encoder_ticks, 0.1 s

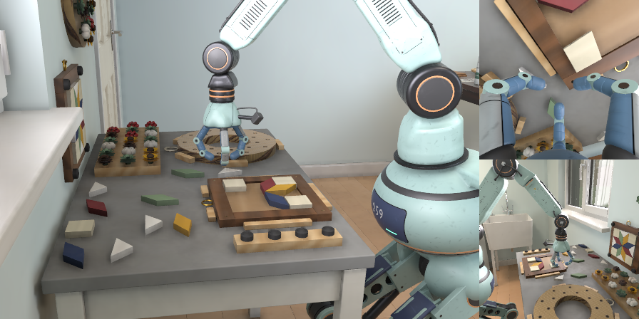R joints 21 20 111 8 40 -49, 400 -155 59, -1 3 -100, 93 37 0, 47, tips 0 -32 133, 28 16 132, -27 16 132. Torso joints 167. Base. Camera 667 945 443, -26 -91 -32, -96 27 1
2288,2279,3307,2143,2504,1488,47,0,-32,133,28,16,132,-27,16,132,167,0,0,2048

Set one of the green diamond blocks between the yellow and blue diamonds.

2311,2339,3204,2132,2546,1551,47,0,-32,133,28,16,132,-27,16,132,167,0,0,2048
